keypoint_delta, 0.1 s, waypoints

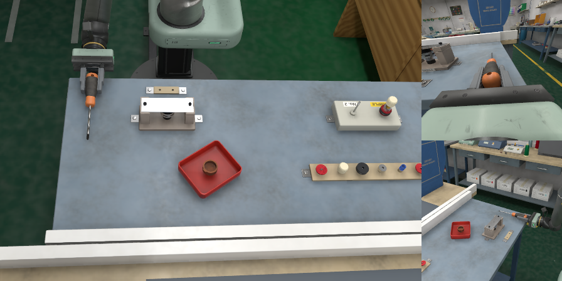R -218 1052 792, 7 5 -100, -100 0 -7, 33. Base. Camera 1067, 9 85 52, 99 -10 0

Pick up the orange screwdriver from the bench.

R498429497513523510534524502 B501500500
